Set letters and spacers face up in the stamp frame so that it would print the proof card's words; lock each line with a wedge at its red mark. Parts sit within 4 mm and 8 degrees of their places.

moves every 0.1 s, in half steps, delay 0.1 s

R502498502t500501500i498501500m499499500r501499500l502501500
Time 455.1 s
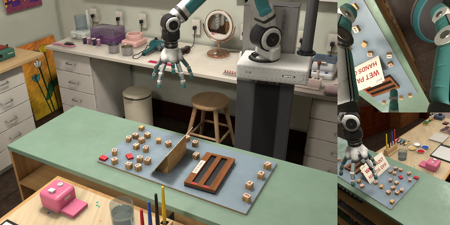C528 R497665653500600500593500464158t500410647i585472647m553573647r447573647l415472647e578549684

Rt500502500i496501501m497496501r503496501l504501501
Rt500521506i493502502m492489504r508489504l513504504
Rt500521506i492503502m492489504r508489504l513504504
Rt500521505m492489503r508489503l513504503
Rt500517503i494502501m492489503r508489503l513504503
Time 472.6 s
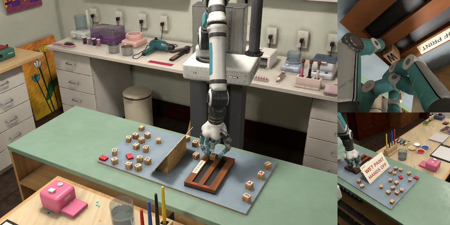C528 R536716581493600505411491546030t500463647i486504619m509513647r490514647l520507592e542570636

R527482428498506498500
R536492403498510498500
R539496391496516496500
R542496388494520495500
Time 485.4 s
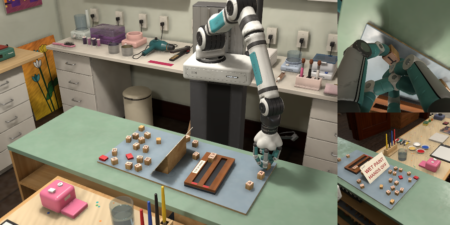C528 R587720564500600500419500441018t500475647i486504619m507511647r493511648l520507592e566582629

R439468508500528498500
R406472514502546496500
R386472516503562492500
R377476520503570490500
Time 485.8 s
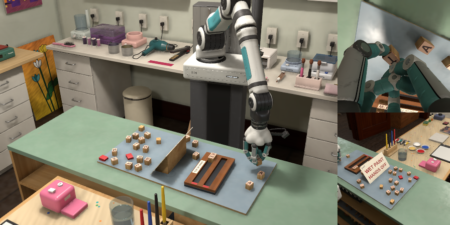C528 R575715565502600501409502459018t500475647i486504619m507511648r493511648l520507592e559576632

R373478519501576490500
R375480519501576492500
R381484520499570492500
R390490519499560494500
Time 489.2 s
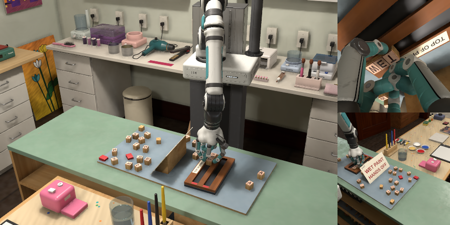C528 R531717572493600504411492545023t500471647i486504619m508512647r492512647l520507592e539574632

Rt500495500m501501500r499501500
hold
Rt500495499m500500499
Rr500500499
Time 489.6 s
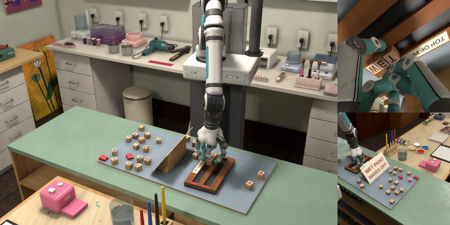C528 R531717572493600504411492545029t500466647i486504619m509513647r491513647l520507592e539574632

Rt500499499
Rt500502499
Rt500502499
Rt500500501
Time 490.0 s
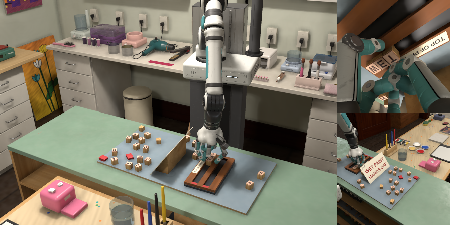C528 R531717572493600504411492545029t500465646i486504619m509513646r491513646l520507592e539574632

R500494502t500499501
R500476502t500498501
R498454504t500499500
R493424509500506500500
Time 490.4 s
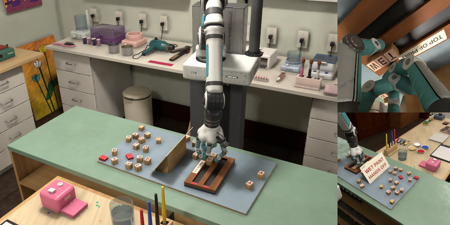C528 R531713572493600504411492545030t500463647i486504619m509513646r491513646l520507592e540571635

R482404518500514498500
R462404538498524498500
R440420558498532498500
R422448574498540498500
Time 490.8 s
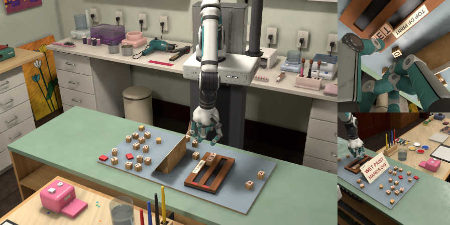C528 R526696578494600504418493556030t500463647i486504619m509513646r491513646l520507592e538562645

R413474584498546498500
R411496587498552498500
R411510585498554498500
R411520585498554498500
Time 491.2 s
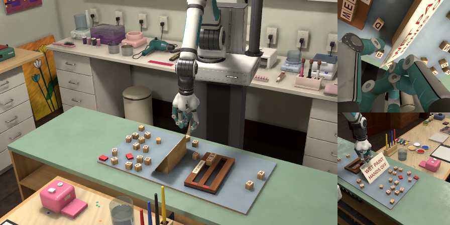C528 R508692595498600503442496582030t500463647i486504619m509513646r491513646l520507592e531555658

R413528586498554500500
R415538584498552500500
R420550578498550502500
R433566567498544502500
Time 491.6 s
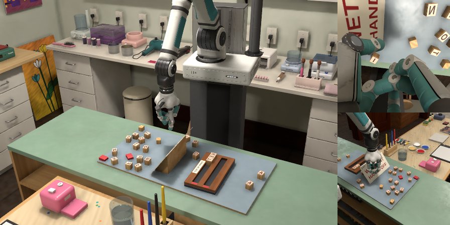C528 R489699612500600502478499597030t500463647i486504619m509513646r491513646l520507592e523554663

R448576553498534502500
R469570531498522502500
R487554513498510502500
R498528504500504502500
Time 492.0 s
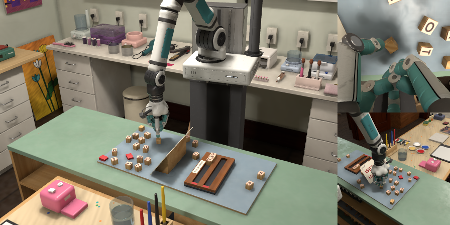C528 R480714621500600500500500600030t500463647i486504619m509513646r491513646l520507592e511560659

hold
R502498502
hold
hold
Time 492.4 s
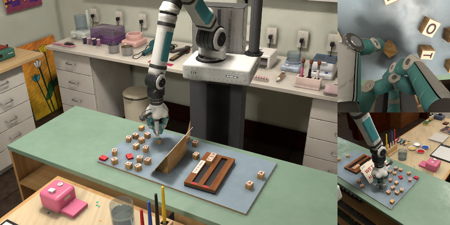C528 R480716621500600500501500600030t500463647i486504619m509513646r491513646l520507592e509562657

hold
R500500500
hold
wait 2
R502510500500498500500
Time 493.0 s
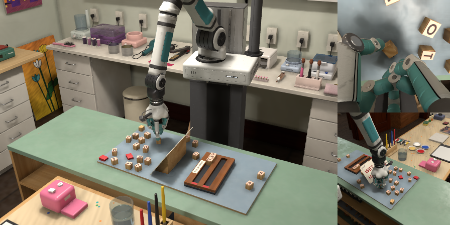C528 R480716621500600500501500600030t500463647i486504619m509513646r491513646l520507592e509563657

R504520500
R502522502500498500500
R500516502
R500508502
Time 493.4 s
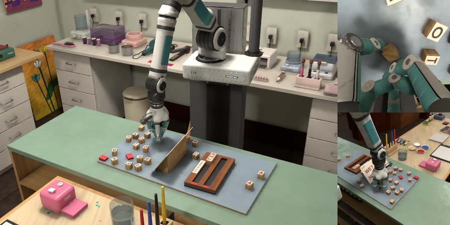C528 R480720621500600500500500600030t500463647i486504619m509513646r491513646l520507592e507565654

hold
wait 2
Rt500503502m499498500r501498500
hold
Rt500504501r501498500
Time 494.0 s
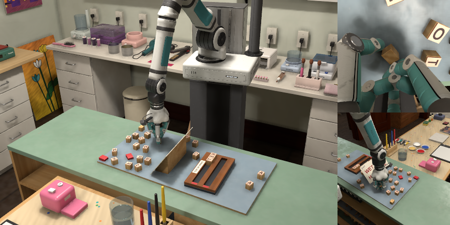C528 R480721621500600500500500600030t500464647i486504619m509513646r491513646l520507592e507565654

Rt500506499m498498500r501498500
Rt500507499m498498500r501498500
Rt500507499r501498500
Rt500505499m499498500r502498500
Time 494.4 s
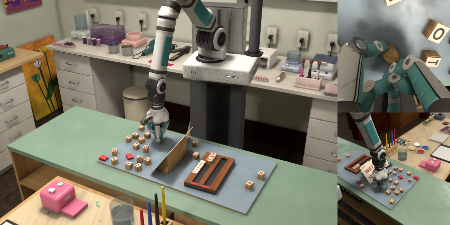C528 R480721621500600500500500600022t500470648i486504619m508511647r492511647l520507592e507565654

Rt500507498m499498500
Rt500508497
Rt500509497m499497500
Rm499496499r501497499
